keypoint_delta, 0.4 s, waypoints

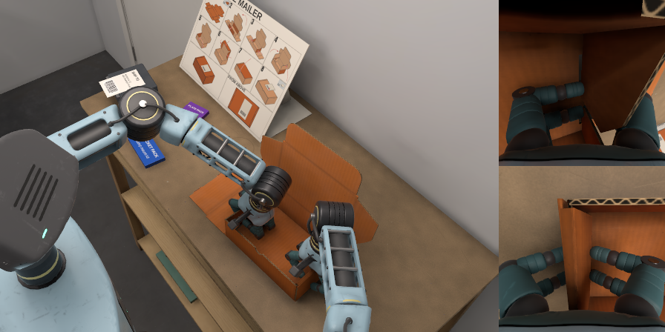R 134 1009 502, -10 99 -8, -68 -1 73, 20, tips 19 -19 109, 19 17 108, -19 17 108, -19 -18 109. L -9 1026 672, -23 94 25, -64 -34 69, 0, tips 19 8 108, 19 -4 104, -19 -4 104, -19 8 107. Base. Camera 1018, 0 77 64, 100 0 0

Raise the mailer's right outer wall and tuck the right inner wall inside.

R504502500482500511510500481t500511492i500484488m500483488r500517488 L500511500496498504501501498t500489492i500511493m500511493r500484488 B500500500
